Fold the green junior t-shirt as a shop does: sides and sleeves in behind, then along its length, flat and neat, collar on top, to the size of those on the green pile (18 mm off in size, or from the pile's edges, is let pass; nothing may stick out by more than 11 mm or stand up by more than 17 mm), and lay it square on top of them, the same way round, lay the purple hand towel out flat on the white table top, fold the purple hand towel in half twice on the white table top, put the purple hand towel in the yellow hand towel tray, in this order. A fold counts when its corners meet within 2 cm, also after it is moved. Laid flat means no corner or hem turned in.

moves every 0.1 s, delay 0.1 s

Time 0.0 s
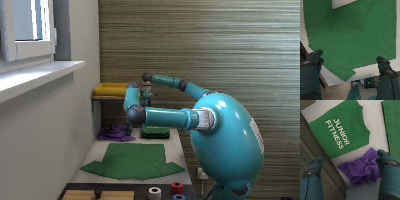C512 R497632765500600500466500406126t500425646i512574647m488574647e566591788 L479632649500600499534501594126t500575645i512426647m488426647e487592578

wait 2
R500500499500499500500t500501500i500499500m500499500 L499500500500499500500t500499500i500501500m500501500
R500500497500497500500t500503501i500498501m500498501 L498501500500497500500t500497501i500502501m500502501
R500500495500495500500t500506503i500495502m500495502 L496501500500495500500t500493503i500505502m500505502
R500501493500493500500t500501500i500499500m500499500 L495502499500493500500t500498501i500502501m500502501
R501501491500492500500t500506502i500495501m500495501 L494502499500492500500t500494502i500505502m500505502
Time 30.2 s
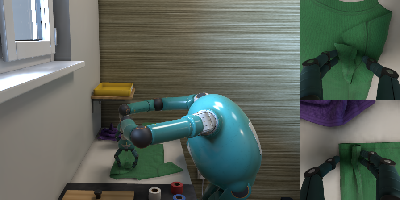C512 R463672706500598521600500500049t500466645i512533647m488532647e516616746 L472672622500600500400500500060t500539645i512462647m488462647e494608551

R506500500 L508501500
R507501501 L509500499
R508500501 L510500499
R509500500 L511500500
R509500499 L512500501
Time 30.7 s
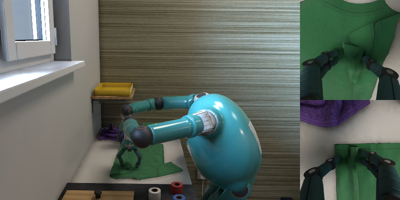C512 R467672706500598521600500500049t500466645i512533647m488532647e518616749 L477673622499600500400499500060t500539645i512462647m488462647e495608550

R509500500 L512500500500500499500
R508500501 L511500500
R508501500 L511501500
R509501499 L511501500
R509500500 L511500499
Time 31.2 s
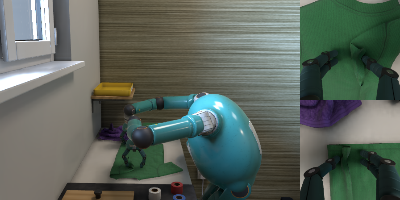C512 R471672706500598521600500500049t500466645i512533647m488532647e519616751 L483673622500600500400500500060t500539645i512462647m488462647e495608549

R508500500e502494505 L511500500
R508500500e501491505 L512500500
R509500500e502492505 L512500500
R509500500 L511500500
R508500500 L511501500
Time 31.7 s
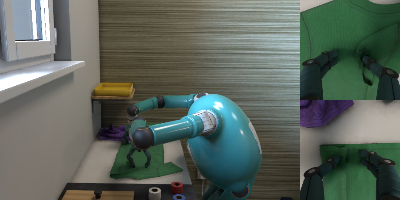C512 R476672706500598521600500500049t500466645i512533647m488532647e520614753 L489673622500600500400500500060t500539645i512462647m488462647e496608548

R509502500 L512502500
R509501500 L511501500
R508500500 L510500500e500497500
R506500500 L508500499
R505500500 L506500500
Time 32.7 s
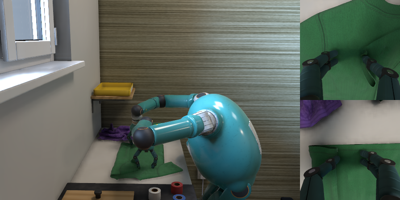C512 R483673706500598521600500500049t500466645i512533647m488532647e523614756 L498673622500600500400500500060t500540645i512462647m488462647e496608548

hold
Lt500499500
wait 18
R500499500 L501500500
R501498500 L502500500
R502497500i500499500m500499500 L503500500
R503496500 L503500499
R504495500t500501500 L504499499
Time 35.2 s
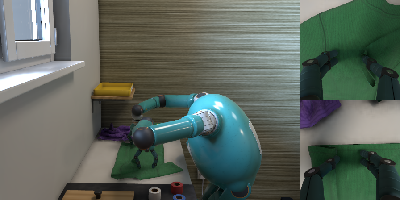C512 R483672706500598521600500500049t500466645i512532647m488532647e523613757 L499673622500600500400500500060t500539645i512462647m488462647e496608548

R505495500t500504499i500497499m500496499 L505499499
R505494500t500501500i500499500m500499500 L506499499
R506494500t500503500i500497500m500497500 L507499499
R506495500t500500501i500500501m500499500e501491503 L507499499t500499500
R506495500498500499500t500504500i500497500m500497500 L507499499
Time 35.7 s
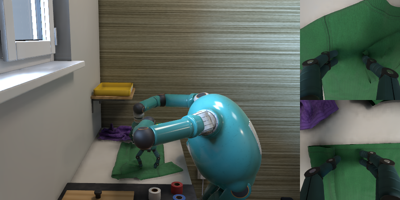C512 R486669706500598521600500500045t500468645i512530646m488530647e523612758 L501672622500600500400500500060t500539645i512462647m488462647e496608547

R506495501497500500500t500501500i500499500m500499500 L507499499i500501500m500501500
R507496501496500500500m500501500 L507499499t500499500
R507496500496500500500m500501500 L508500499
R507496500496500500500m500501500 L508500498t500496499i500503499m500503499
R508496500496500500500t500501500i500499500m500499500 L507499498t500498500i500502500m500502500
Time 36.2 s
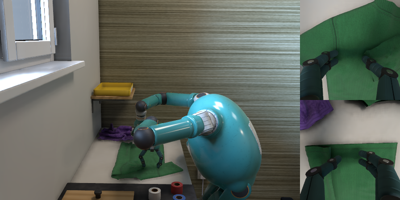C512 R489667706500599516600500500041t500470645i512529647m488529647e526609761 L505672621500600500400500500058t500538646i512463647m488463647e496608547

R508497501497500500500t500504499i500497499m500497499 L505499499t500497500i500503500m500503500e501509500
R507497501497500500500t500502500i500498500m500498500 L503498500e502521500
R507497500496500499500t500503500i500497500m500498500 L502497500t500497500i500503500m500502500e503530501
R508497500496500499500t500500501i500499500 L501494499t500498500m500502500e505534502
R509497501496500500500t500503500i500498500m500498500 L501491499t500497500i500503500m500503500e505537505
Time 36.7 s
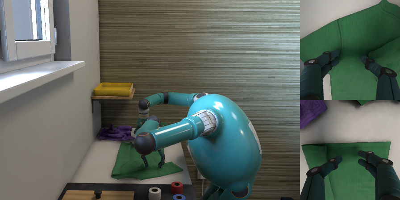C512 R494665706500600508600500500036t500473645i512526646m488527646e530609766 L508671621500600500400500500051t500534645i512466647m488466647e498620547

R508497500496500500500t500501500i500499500m500499500 L500489498t500499500i500502500e506537508
R508499500497500500500t500499500i500500501 L500490498t500497500i500503500e505533510
R506498500497500500500t500499500i500501500 L500491499t500499500i500501500e502525511
R505499501t500499500 L500492499m500501500e501516509
R504500501498500500500i500499500 L500493499e500509507
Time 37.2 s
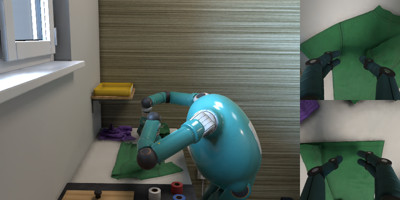C512 R498663706500600502600500500035t500473645i512526647m488526646e534609770 L508665620500600500400500500046t500531645i512469647m488469647e500635551

R503499500 L500496500e499503504
R502500500i500499500 L500498500e499501503
hold
hold
hold
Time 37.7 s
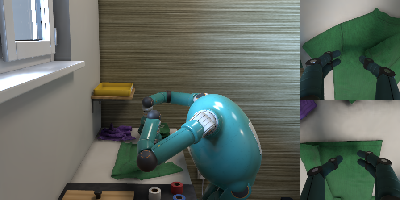C512 R499663706500600500600500500035t500473645i512525647m488526646e535608771 L508663620500600500400500500045t500531645i512469647m488469647e500636552

B497498502
B490492510
B479484520
B469477530
B462471537
B458468541
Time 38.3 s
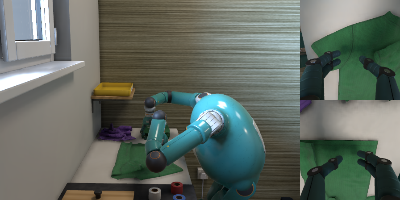C512 R504663705500600501600500505035t500473645i512525647m488526646e537608771 L518664619501600500400501494045t500531645i512469647m488469647e514636552

B458467541
B461469539
B467474534
B474480526
B484488516
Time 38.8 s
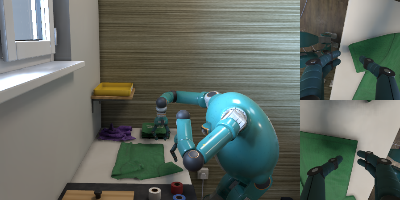C512 R522663704500600500598500520035t500473645i512525647m488526646e544608774 L548663621500600500402500480045t500531645i512469647m488469647e553636553

hold
hold
R497501499 L496502498i500501500m500501500e500496498 B500500500
R498501501500501500500t500501500 L496501499500501500500e500492496
R499502504500503500500m500499500 L496500500500503500500t500496499i500504499m500503499e501491495
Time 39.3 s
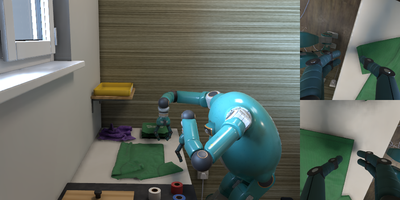C512 R524663704500600501597500523035t500473645i512525647m488526646e545608775 L552664622500600500403500477045t500531645i512469647m488469647e561635554

R497504504500504500500m500500501 L491502498500504500500t500498500i500502500m500502500e502490494
R494506502500504500500m500499500 L487505497500504500500t500497500i500503500m500503500e501487492
R494506503500505500500i500499500 L487506497500505500500e501486492
R495506504500506500500m500498500 L488506497500505500500t500497500i500503500m500502500e502488493
R495506504500505500500m500499500 L488506497500505501500t500498500i500502500m500502500e502491495
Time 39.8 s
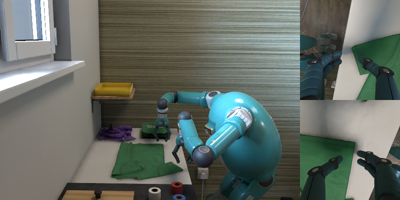C512 R522666706500600501599500515034t500474645i512525647m488525647e546610776 L547666620501600500401501485039t500528645i512473647m488473646e562628550

R496508502500505500500t500504499i500497499m500497499 L489508498500506500500t500497500i500503500m500503500e501494496
R496508502500505500500t500501500i500499500m500499500 L489508498500506500500t500499500i500501500m500502500e501495497
R496508502500505500500t500503499i500497499m500497499 L489508498500505501500t500497500i500503500m500502500e502499497
R497509502500505500500t500499500i500500501m500500501 L489508498501505500500t500501500i500501500m500499500e502501499
R497509501500504500500 L492509498500504500500t500497500i500503500m500502500
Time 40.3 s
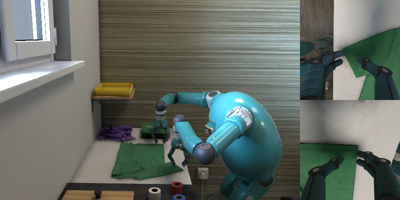C512 R520670707500600501600500506030t500476645i512523646m488523646e546611776 L541670619500600500400500494033t500525645i512476647m488475646e562626549

R497507501500503500500t500500501i500501500 L493508499500503501500t500501500i500499500m500501500
R499506501500502500500t500500501 L495506500500502500500i500499500m500501500
R500504501500502500500 L497504500500502500500
hold
hold
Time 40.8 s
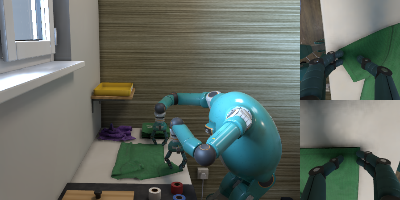C512 R519673708501600501600499500030t500476646i512523646m488523647e546613776 L538673619500600500400500500033t500525645i512476647m488476646e563627549

hold
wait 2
R500501500 L500501500
R500503500 L500503500
R500505500 L500505500
R500505500 L500505500
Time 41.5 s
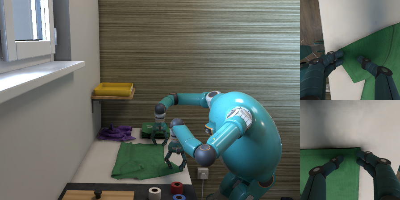C512 R519674708500600501600500500030t500476646i512523646m488523647e546614776 L538675619500600500400500500033t500526645i512476647m488476646e563628549

R500505500 L500504500
hold
R500504500 Lm500499501
Rm500500499 L499503500t500499501
R500503500
Rt500501500i500499501m500498500 Li500500501m500500501
Rt500502499i500499500m500498500 L499503500t500497499i500502500m500502500
R499503500t500506498i500496499m500496499 L498502500t500493498i500506499m500506499
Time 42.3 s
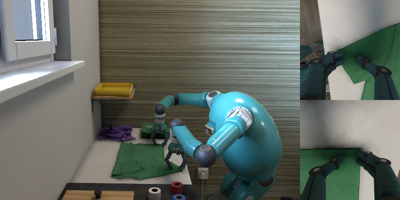C512 R519675708500600501600500500029t500477645i512523646m488523646e546614776 L538675619500600500400500500032t500525646i512476646m488476646e563628549

Rt500510497i500493498m500493498 Lt500488496i500509498m500509498
R498502500t500512497i500492498m500491498 L497502500t500489497i500509498m500509498
Ri500493498 Lt500491497i500507498m500507498
R498502500t500507498i500494499m500494499 L497501500t500495499i500505499m500504499
L497502500t500498500m500502500
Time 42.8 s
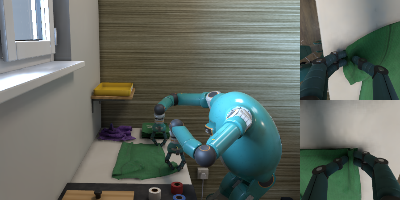C512 R518675708500600501600500500008t500489642i512515644m488514644e546614776 L537675619500600500400500500009t500512642i512486644m488486644e563628550

R499502500t500501501i500498501 Lt500501501i500501501m500501501
R498502500t500499501i500500501m500499501 L498502500
R498503500 L497502500t500501501
R498503500t500500501i500500501 Lt500499501i500501501m500501501
R497503500 L498503500i500501500
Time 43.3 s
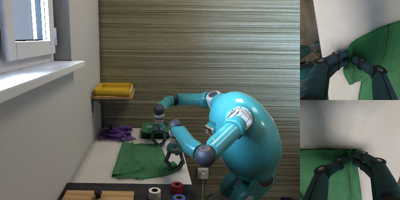C512 R517675708500600501600500500005t500490642i512512644m488512644e546614776 L536675619500600500400500500007t500512642i512488644m488488644e562628550

R497503500t500503500i500497500m500497500 L497503500t500495499i500504500m500504500
R497503500t500504499i500496499m500496499 L497503500i500504499
Rt500505499i500495499m500495499 L497503500t500496499m500504500
R498503500t500504499i500496499m500495499 L497502500t500497499i500503500m500503500
R498503500t500504498i500496499m500495499
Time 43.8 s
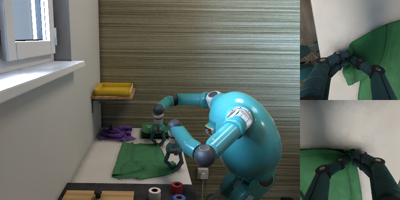C512 R516675708501600501600499500000t500493642i512510644m488510644e546614776 L535675619500600500400500500000t500508642i512491644m488492644e562628550

R498503500t500505498i500495499m500495499 L498503499t500497500i500503500m500503500
R497503500m500495499 L497503499t500495498i500504499m500504499
Rm500495499 L497503500t500494498i500505499m500505499
R497503500i500495499 L497503500
Rt500506498m500495499 L497503500t500494498
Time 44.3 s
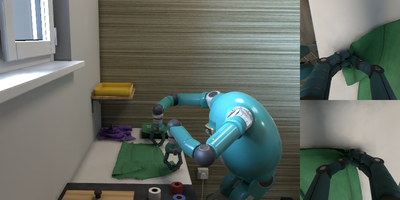C512 R516675708500600500600500500000t500494642i512509644m488508644e546614775 L534675619500600500400500500000t500507642i512493644m488493644e562628550

R497503501 L497503500i500505498m500505498
R497503501m500494498 L497503500t500493497
Ri500494498 Lm500506498
Rt500507497
R499503500
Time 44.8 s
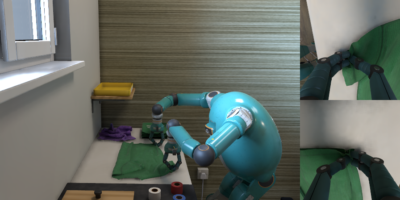C512 R515675708500600501600500500000t500494643i512509645m488508645e545614775 L533675619500600500400500500000t500507643i512493645m488493645e561628551

L499502499
hold
L499503500
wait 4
R499502500 L499501500
L499500500
R499501501 L499498500
R500499501m500493498 L499495500i500506498
R500498501 L499493500
R499497500 L498492500
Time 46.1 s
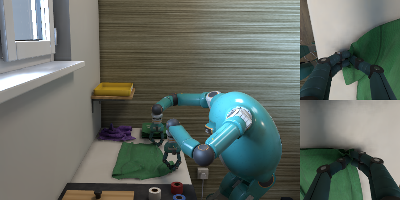C512 R514675708501600501600499500000t500494643i512509645m488508645e545614775 L533674619500600500400500500000t500507643i512493645m488493645e561627551

R499496500i500494498 L498491500e497489499
R499496500 L498490500e496485498
R499496501 L497489500e496486499
R499496501499500500500 L496488500e496490501
R499495500t500508497i500494498 L494487500e496492502
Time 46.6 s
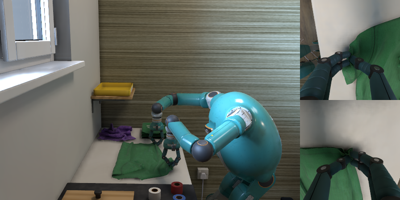C512 R514673708500600500600500500000t500494643i512508645m488507645e545613775 L531668619500600500400500500000t500507643i512493645m488493645e559621551

R499495500 L493487500e496492502
R498495500i500493498 L493486500e495487502
R498496500m500493497 L491486500e495482502
R497496500t500508496m500492497 L489486501e495485502
R496496499 L487487501
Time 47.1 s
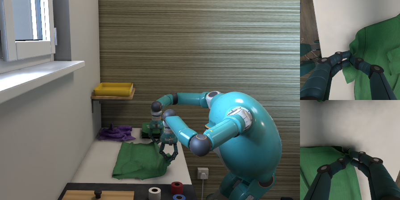C512 R513670708501600500600499500000t500494644i512508646m488508645e545612775 L528661619500600500400500500000t500507643i512493645m488493645e557616551

R496498500 L486489501
R496497500t500509496i500492497 L485489501
R496497500 L485490501e494490505
R496498500500500499500 L484492500500499499500e494486505
R495499500500500498500 L483493500e494489506
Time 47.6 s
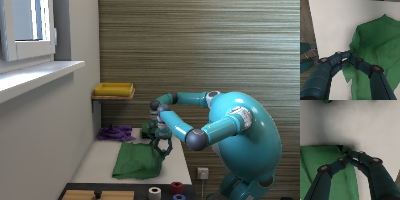C512 R511668708500600500600500500000t500494644i512508646m488507646e544611774 L520655619500600500400500500000t500507643i512493645m488493645e553611554

R494498500500500497500 L481494500500500498500
R494498500500500497500 L480494500
R494499500500500497500 L481496501500500498500e491493511
R494499500500500497500 L480496501e492488510
R495500500500500496500 L480498501500500499500e492492510
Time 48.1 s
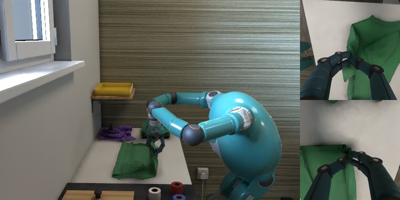C512 R508667708505600500600495500000t500494644i512508646m488507646e543611772 L510652619504600500400504499000t500507643i512493645m488493645e549607559

R495500501500500496500 L480500500500500498500e492498511
R494501500500500496500 L480502500500500497500
R494500500500500496500 L480503501500500498500
R495502501500499495500 L481506501500500498500
R494501501500500495500 L481506500500500498500
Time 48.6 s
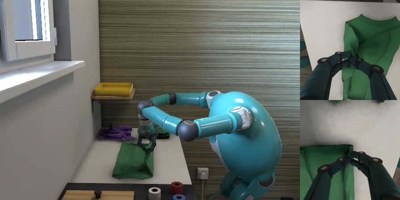C512 R505668708514599500599486500000t500494644i512508646m488507646e540612768 L498652619509600500400509500000t500507643i512493645m488493645e543606567

R494502500500500496500 L482506500500500498500
R495502500500500496500 L483507501500500498500
R496502500500500496500 L484507501500500498500
R496502500500500496500 L486508501500500498500
R496502500501500497500 L487509500
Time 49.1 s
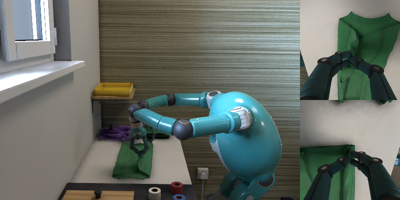C512 R502668708522597499597478500000t500494644i512508646m488507646e538613764 L489656620514599500401514500000t500507643i512493645m488493645e539607575

R496502500501500497500 L487510500500500499500
R497503500500500497500 L488510501500500498500
R497503500500500497500 L490511501
R497503500500500497500 L491510500499500499500
R497502500500500497500 L492509500500500498500
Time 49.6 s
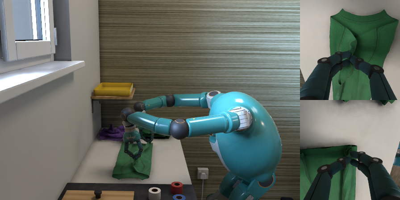C512 R501670708528596500596472500000t500494644i512508646m488507646e537614760 L483662620517599500401517500000t500507643i512493645m488493645e536609582

R498502500500500498500 L493508500
R498502500500500498500 L495508500500500499500
R499502500 L496508500
R499502500500500499500 L496507500500500499500
R499502500500500499500 L497506500
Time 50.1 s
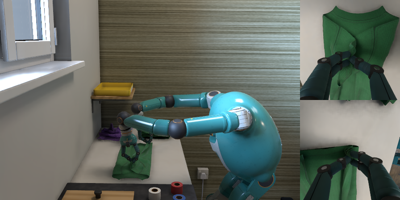C512 R500671708532595500595468500000t500494644i512508646m488507646e536614758 L480666620519598500402519500000t500507643i512493645m488493645e535610586

R499502500500500498500 L498505501
L498504500
R500501500 L498503499500500499500
L499502500
hold
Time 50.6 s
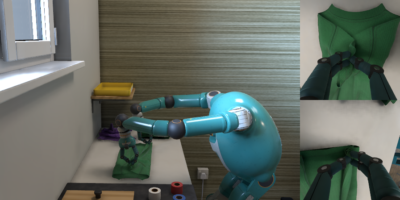C512 R499671708534594500594466500000t500494644i512508646m488507646e535615757 L479668620521598500402521500000t500507643i512493645m488493645e534611589

L500501500
hold
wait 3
Lt500493497i500505498
R499501500500500499500t500506498i500494498m500494498 L499501500t500494498m500505499
Rt500499500i500499500m500499500 L499502501t500495498i500504498
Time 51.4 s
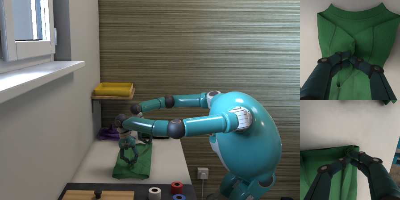C512 R499672708534594500594466500000t500494644i512508646m488507646e536615757 L478669620521598500402521500000t500507643i512493645m488493645e534611589

R499501500t500494502i500502501m500503501 L499502501t500497499i500502499m500503499
Rt500492501i500505500m500506500 L499501500499500500500t500504501i500497501m500497500
R500500500500500501500t500491501i500506500m500507500 L499500500499500501500t500507502i500494502m500494501
Rt500495500i500504500m500505500 Lt500509502i500492502m500493501
R500499500500500502500t500496500i500504500m500504500 L500499499500500501500t500508502i500492501m500493501
